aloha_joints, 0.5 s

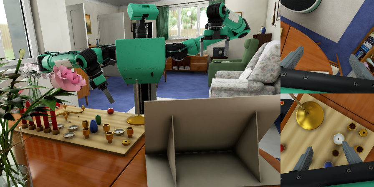R joints 88 40 -83 99 109 -81 125, 569 -106 175, -16 38 -91, 92 39 0, 70. L joints 11 108 17 127 122 -101 41, 352 406 344, 0 0 -100, 0 100 0, 110. Torso joints 478. Base. Camera 1427 134 427, -96 -11 -26, -10 99 -5
[0.198, 1.887, 0.296, 2.211, 2.129, -1.756, 0.710, 1.00, 1.531, 0.695, -1.455, 1.724, 1.894, -1.410, 2.185, 0.64, 0.478, 0.000, 0.000, 0.000]

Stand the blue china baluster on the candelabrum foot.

[0.196, 1.887, 0.295, 2.212, 2.126, -1.755, 0.710, 1.00, 1.340, 1.099, -1.450, 1.970, 1.743, -0.904, 2.641, 0.50, 0.479, 0.000, 0.000, 0.000]
